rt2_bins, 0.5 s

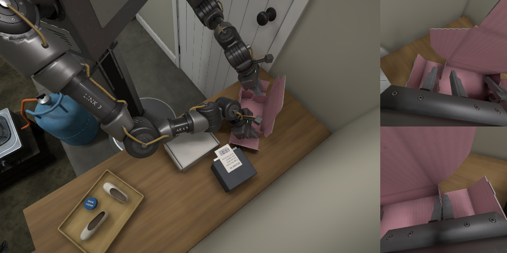R 659 -39 18, 69 11 -72, 15 -99 0, 1. L 610 132 82, 63 8 -77, 16 -99 3, 32. Base. Camera 529 -434 767, -15 39 -91, 91 41 2

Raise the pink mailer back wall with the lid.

0 128 128 128 128 128 128 255 128 157 137 106 146 126 9 128 128 128
